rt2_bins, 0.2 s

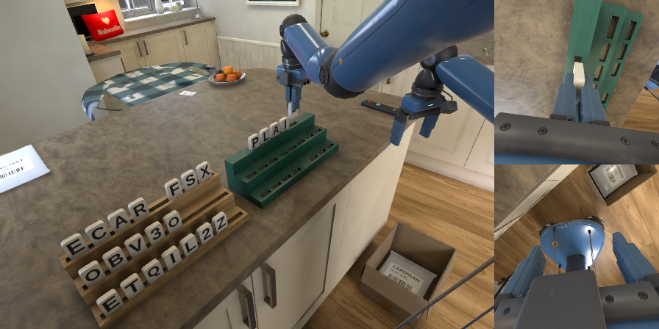R 446 -121 115, 4 1 -100, 0 -100 -1, 94. L 682 133 175, 0 0 -100, -90 -44 0, 11. Base. Camera -85 509 549, 79 -21 -57, -31 -95 -8

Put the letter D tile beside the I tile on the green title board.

0 128 128 128 128 128 128 0 128 128 113 128 128 128 255 128 128 128
